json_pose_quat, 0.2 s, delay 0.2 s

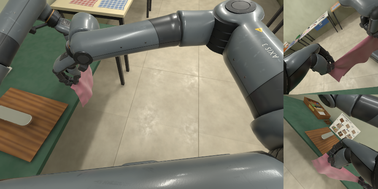R 451 216 251, 0 0 -100, 6 100 0, 0, tips 18 47 120, 25 60 124, 6 55 123, -14 43 57. L 629 211 247, 1 0 -100, 4 100 0, 0, tips 18 -42 122, 24 -56 125, 6 -52 123, -14 -42 56. Base. Head -6 58. Camera 116 -6 660, 52 -5 -85, -10 -100 0
{"right": {"position": [0.451, 0.216, 0.251], "rotation": [0.000, -0.031, -1.000, -0.002], "gripper": 0.000, "thumb": [0.018, 0.047, 0.120], "index": [0.025, 0.060, 0.124], "middle": [0.006, 0.055, 0.123], "ring": [-0.014, 0.043, 0.057]}, "left": {"position": [0.629, 0.211, 0.247], "rotation": [0.003, 0.022, 1.000, 0.000], "gripper": 0.000, "thumb": [0.018, -0.042, 0.122], "index": [0.024, -0.056, 0.125], "middle": [0.006, -0.052, 0.123], "ring": [-0.014, -0.042, 0.056]}, "base": [0.000, 0.000, 0.000], "head": [-0.099, 1.018]}

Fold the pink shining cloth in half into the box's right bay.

{"right": {"position": [0.452, 0.216, 0.250], "rotation": [0.002, -0.031, -1.000, -0.002], "thumb": [0.020, 0.062, 0.113], "index": [0.024, 0.047, 0.119], "middle": [0.006, 0.046, 0.119], "ring": [-0.013, 0.042, 0.057]}, "left": {"position": [0.630, 0.211, 0.246], "rotation": [0.002, 0.022, 1.000, 0.000], "thumb": [0.020, -0.062, 0.113], "index": [0.023, -0.043, 0.119], "middle": [0.006, -0.045, 0.119], "ring": [-0.013, -0.042, 0.057]}, "base": [0.000, 0.000, 0.061], "head": [-0.096, 1.018]}
